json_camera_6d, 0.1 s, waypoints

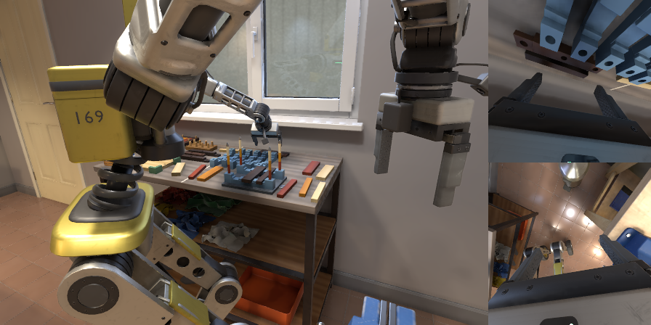R 241 25 421, 4 94 33, 21 31 -93, 110. L 109 -88 1294, 21 51 83, -96 -6 28, 100. Base. Camera 402, -4 -94 -33
{"right": {"position": [0.241, 0.025, 0.421], "rotation": [0.976, -0.107, 0.190, 0.214, 0.312, -0.926], "gripper": 0.110}, "left": {"position": [0.109, -0.088, 1.294], "rotation": [-0.192, 0.856, -0.479, -0.958, -0.057, 0.281], "gripper": 0.100}, "base": [0.000, 0.000, 0.000]}

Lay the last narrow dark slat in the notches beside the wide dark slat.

{"right": {"position": [0.241, 0.025, 0.421], "rotation": [0.976, -0.107, 0.190, 0.214, 0.312, -0.926], "gripper": 0.110}, "left": {"position": [0.111, -0.083, 1.303], "rotation": [-0.192, 0.856, -0.480, -0.957, -0.057, 0.283], "gripper": 0.100}, "base": [0.000, 0.000, 0.000]}
